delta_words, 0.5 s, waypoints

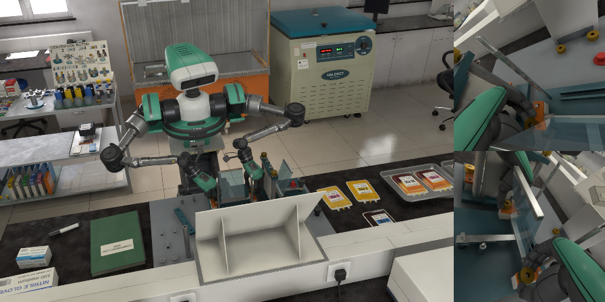R -112 1102 1407, 5 99 11, 88 0 -47, 25, tips 16 27 124, 24 67 125, 6 67 125, -10 40 66, -21 39 59. L 69 1102 1445, -6 100 6, -67 -9 74, 24, tips 15 -26 124, 24 -66 125, 6 -66 125, -10 -40 66, -22 -39 59. Base. Camera 1187, -2 52 85, 100 4 0

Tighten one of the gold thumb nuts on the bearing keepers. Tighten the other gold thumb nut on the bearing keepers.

R right 0 cw 48 close 19t500508497i500496499m500496499r500500496l501501497 L right 1 away 1 cw 49 close 18t501492499i500502500m500504499r500500499l500500499 B500500500
